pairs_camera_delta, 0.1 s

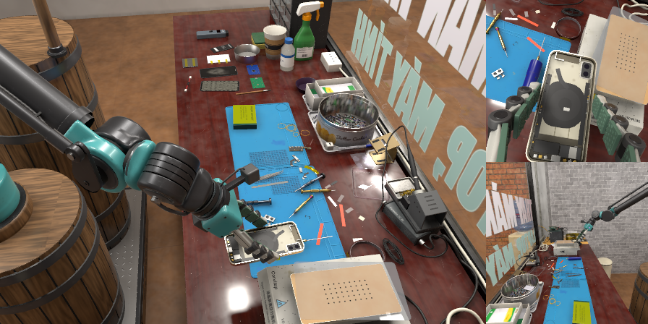R 39 144 755, 58 49 65, 22 67 -71, 70. Camera 802, 0 -73 -69

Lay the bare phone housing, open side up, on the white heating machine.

position x=+45 y=+15 z=-28 rotation rx=+0.1 ry=+2.0 rz=+1.1 grip=-6
